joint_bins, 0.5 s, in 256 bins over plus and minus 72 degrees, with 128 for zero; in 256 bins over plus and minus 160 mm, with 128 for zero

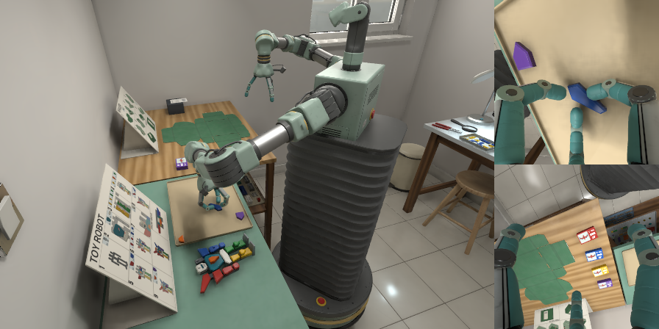R joints 102 29 -82 108 -119 124 128, 441 -101 310, 0 0 -100, 0 100 0, 142, tips 0 -82 147, 71 41 147, -71 41 147. L joints 55 68 -77 102 -130 107 63, 340 409 17, -32 -2 -95, 43 89 -16, 31, tips 0 23 132, 20 -12 133, -20 -12 132. Torso joints 396. Base. Camera -230 1049 748, 47 -70 -54, -83 -55 -1

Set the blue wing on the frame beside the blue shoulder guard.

128 128 128 128 128 128 128 255 128 128 128 128 128 128 128 128 128 127 127 128 127 128 127 128 55 128 128 128 128 128 128 128 128 128 128 128 128 128
